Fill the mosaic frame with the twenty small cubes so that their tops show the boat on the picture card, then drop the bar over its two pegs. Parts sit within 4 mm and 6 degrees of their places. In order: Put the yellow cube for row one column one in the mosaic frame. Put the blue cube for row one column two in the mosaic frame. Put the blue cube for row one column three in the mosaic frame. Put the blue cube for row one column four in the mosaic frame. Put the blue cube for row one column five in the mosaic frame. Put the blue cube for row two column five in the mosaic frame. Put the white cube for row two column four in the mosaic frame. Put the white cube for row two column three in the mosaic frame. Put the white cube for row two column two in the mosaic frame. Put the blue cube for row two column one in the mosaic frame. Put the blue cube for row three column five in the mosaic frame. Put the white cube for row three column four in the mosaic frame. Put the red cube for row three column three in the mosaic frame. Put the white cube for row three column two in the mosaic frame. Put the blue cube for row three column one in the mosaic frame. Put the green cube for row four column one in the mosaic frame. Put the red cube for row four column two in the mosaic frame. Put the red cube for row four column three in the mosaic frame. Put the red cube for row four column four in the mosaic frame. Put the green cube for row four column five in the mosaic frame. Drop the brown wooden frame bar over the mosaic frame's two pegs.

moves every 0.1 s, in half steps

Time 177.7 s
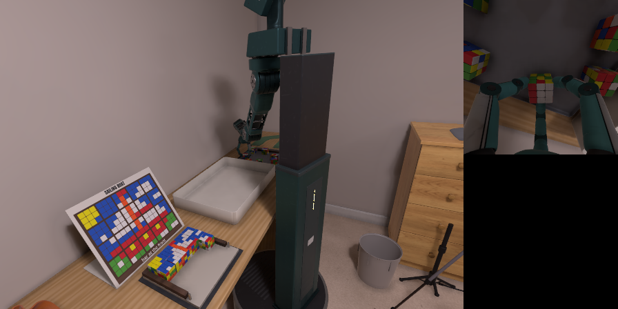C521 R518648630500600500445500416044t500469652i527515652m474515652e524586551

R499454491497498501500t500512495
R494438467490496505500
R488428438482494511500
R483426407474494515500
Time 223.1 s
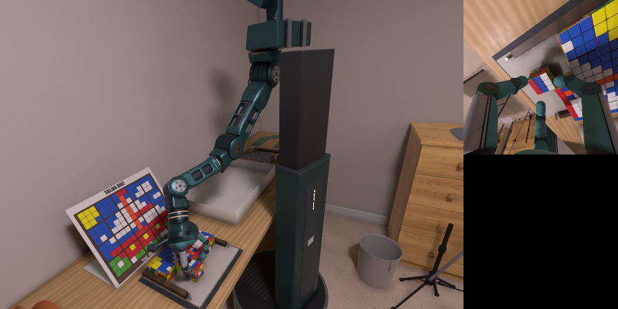C521 R460640390514599500500500600053t500466652i530517652m469518652e494569457

R556492463t500498500i501501500
R559498460
R548504467t500499500
R534512477
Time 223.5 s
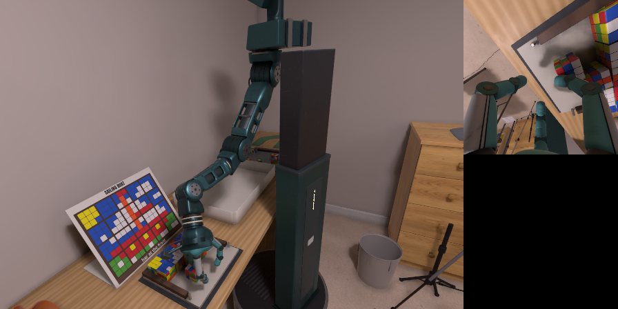C521 R472640382514599500500500600055t500464652i531518652m469518652e500570454

R518520489
R508528496
R489524507i501500500
R471510520
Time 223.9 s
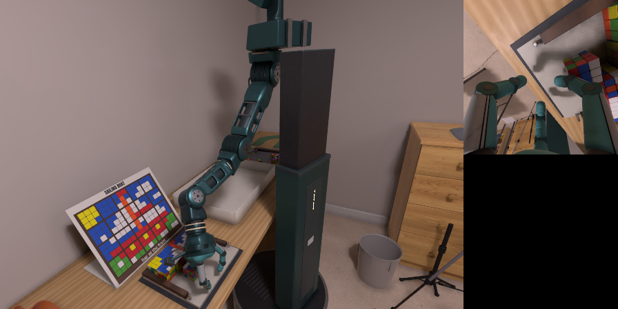C521 R472644382514599500500500600055t500464652i530517652m469518652e500569452

R462502526
R467502523
R478502516i502501500
Ri502501501
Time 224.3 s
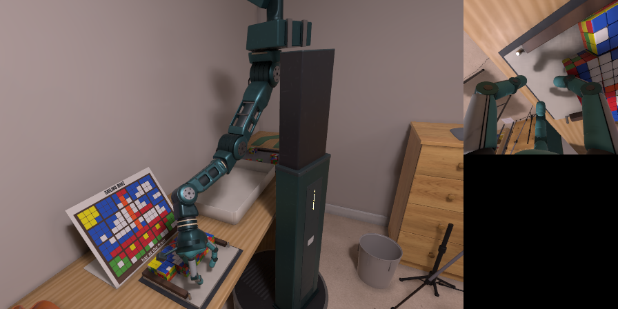C521 R466644386514599500500500600053t500464652i529517652m469518652e497568454

R497502501i504502501
R497502501
Ri505503501
R497488501
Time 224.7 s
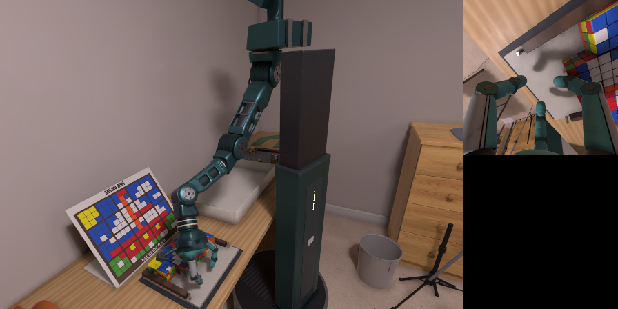C521 R466644386514599500500500600054t500464652i530517652m469518652e497568454

R499468502
R496452520498504499500
R486446546499510497500i499499500
R477452579499518497500
